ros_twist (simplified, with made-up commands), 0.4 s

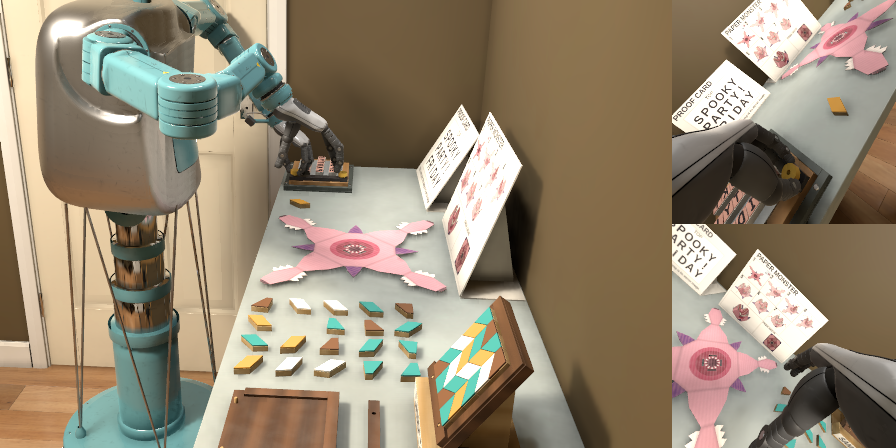R 419 -182 257, 0 0 -100, 100 0 0, 96, tips 15 -12 123, 21 106 124, 4 106 125. L 339 392 54, -1 1 -100, -96 28 1, 18, tips 14 -30 124, 24 -63 125, 6 -62 126. Base. Camera 534 -1653 733, -3 92 -38, 100 5 3

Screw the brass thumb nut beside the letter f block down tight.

right_twist: {linear: {x: 0.000, y: 0.000, z: 0.000}, angular: {x: 0.00, y: 0.00, z: 0.00}}
right_gripper: {position: 0.096}
right_thumb: {thumb_x: 0.000, thumb_y: 0.000, thumb_z: 0.000}
right_index: {index_x: 0.000, index_y: 0.000, index_z: 0.000}
right_middle: {middle_x: 0.000, middle_y: 0.000, middle_z: 0.000}
left_twist: {linear: {x: 0.001, y: 0.000, z: 0.000}, angular: {x: 0.00, y: 0.00, z: -0.31}}
left_gripper: {position: 0.003}
left_thumb: {thumb_x: 0.000, thumb_y: -0.003, thumb_z: -0.003}
left_index: {index_x: 0.000, index_y: 0.000, index_z: 0.000}
left_middle: {middle_x: 0.000, middle_y: 0.003, middle_z: -0.002}
cmd_vel: {linear: {x: 0.000, y: 0.000}, angular: {z: 0.000}}
